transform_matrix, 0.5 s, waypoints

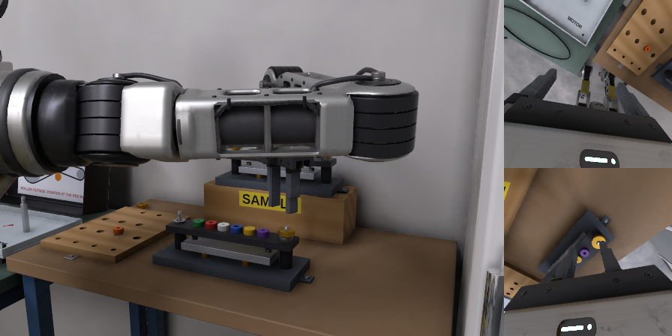R 319 -412 115, 0 0 -100, -80 -60 0, 42. L 367 168 244, 0 0 -100, 0 -100 0, 110. Base. Camera -471 -427 347, 97 9 -21, 9 -100 0
right matrix: 0.604 -0.797 -0.001 0.319 -0.797 -0.604 -0.001 -0.412 0.000 0.001 -1.000 0.115; gripper: 0.042
left matrix: 1.000 0.001 0.001 0.367 0.001 -1.000 -0.001 0.168 0.001 0.001 -1.000 0.244; gripper: 0.110
base: 0.000 0.000 0.000

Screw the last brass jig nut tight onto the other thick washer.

right matrix: 0.992 0.125 0.001 0.331 0.125 -0.992 -0.001 -0.407 0.001 0.001 -1.000 0.119
